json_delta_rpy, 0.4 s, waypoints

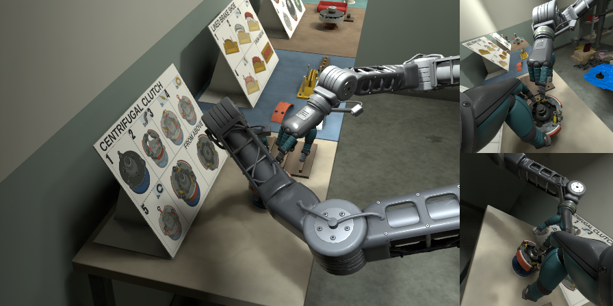R 503 -66 89, 18 19 -96, 49 83 26, 51, tips 15 1 124, 15 92 125, 6 44 74, -10 40 66. L 550 18 101, -27 -2 -96, -9 100 0, 52, tips 15 -1 124, 15 -93 125, 6 -43 74, -10 -40 66. Base. Camera 290 990 802, 28 -79 -55, -94 -34 1

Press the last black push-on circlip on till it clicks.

{"right": {"position": {"x": 0.5, "y": -4.6, "z": 4.4}, "rotation": {"roll": 0.1, "pitch": 0.5, "yaw": 1.7}, "grip": 0.70, "thumb": {"thumb_x": 0.0, "thumb_y": -12.5, "thumb_z": -1.0}, "index": {"index_x": 0.0, "index_y": 12.0, "index_z": -1.0}, "middle": {"middle_x": 0.0, "middle_y": 0.0, "middle_z": 0.1}, "ring": {"ring_x": 0.0, "ring_y": 0.1, "ring_z": 0.0}}, "left": {"position": {"x": -1.7, "y": 2.7, "z": 4.9}, "rotation": {"roll": -1.3, "pitch": -1.2, "yaw": 1.5}, "thumb": {"thumb_x": -0.1, "thumb_y": 0.2, "thumb_z": 0.0}, "index": {"index_x": 0.0, "index_y": -0.2, "index_z": 0.0}, "middle": {"middle_x": 0.0, "middle_y": 0.0, "middle_z": 0.1}, "ring": {"ring_x": 0.0, "ring_y": 0.0, "ring_z": -0.4}}}
